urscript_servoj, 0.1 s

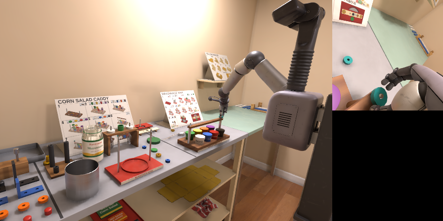R joints 139 -11 -18 103 -31 -27 93, 513 -296 1004, 0 0 -100, 33 -94 0, 37, tips 11 13 104, 20 63 105, 5 63 105, -8 35 49. Torso joints 811. Base. Camera -135 873 1317, 70 -68 -23, -68 -73 6
servoj([2.4303, -0.1963, -0.3146, 1.7941, -0.5429, -0.4715, 1.6180])
rq_move(137)
set_thumb([0.011, 0.013, 0.104])
set_index([0.020, 0.063, 0.105])
set_middle([0.005, 0.063, 0.105])
set_ring([-0.008, 0.035, 0.049])
set_torso([0.811])
set_base([0.000, 0.000, 0.0000])

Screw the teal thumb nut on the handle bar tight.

servoj([2.5206, -0.0835, -0.3381, 1.9557, -0.8173, -0.0348, 1.2902])
rq_move(134)
set_thumb([0.012, 0.014, 0.104])
set_index([0.020, 0.064, 0.105])
set_middle([0.005, 0.064, 0.105])
set_ring([-0.008, 0.033, 0.054])
set_base([0.000, 0.000, 0.0002])
